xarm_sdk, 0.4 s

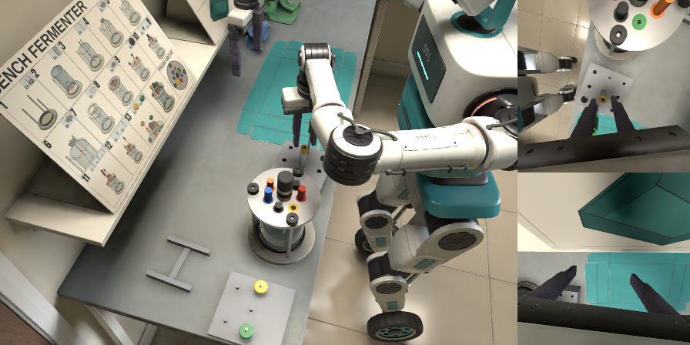R 550 -240 232, 0 0 -100, -39 -92 0, 128. L 391 14 159, 0 0 -100, 99 14 0, 34. Base. Camera 501 791 973, 1 -63 -77, -100 -2 0
right.set_servo_cartesian([550.1, -239.6, 231.8, -179.8, 0.0, -22.9])
right.set_gripper_position(850)
left.set_servo_cartesian([391.0, 14.1, 158.8, -179.9, -0.1, 97.9])
left.set_gripper_position(228)
base.move(0.0, 0.0, 0.0)

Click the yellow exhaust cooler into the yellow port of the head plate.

right.set_servo_cartesian([550.1, -239.7, 232.0, -179.8, 0.0, -22.9])
left.set_servo_cartesian([389.7, 14.8, 134.8, -179.9, -0.1, 97.9])
